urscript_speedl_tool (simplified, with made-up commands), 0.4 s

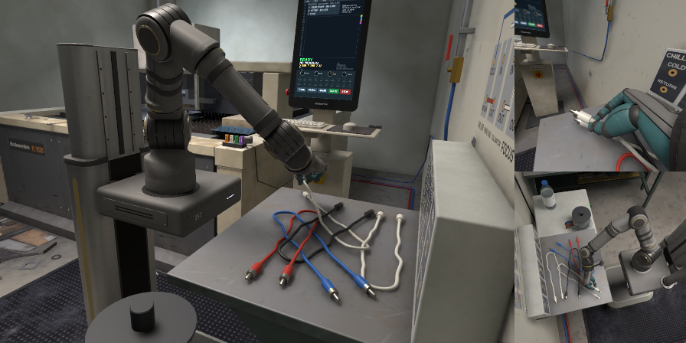R 124 259 797, -15 78 61, 95 -6 31, 0, tips 14 31 105, 13 47 106, 6 37 54. Base. Camera 318, 1 28 96, 100 -3 0

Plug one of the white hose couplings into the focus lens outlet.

speedl(in_tool([0.022, 0.011, -0.058, 0.01, -0.13, 0.83]), a=5)
rq_move(255)
set_thumb([0.000, 0.000, 0.000])
set_index([0.000, 0.000, 0.000])
set_middle([0.000, 0.000, 0.000])
set_base([0.000, 0.000, 0.000])
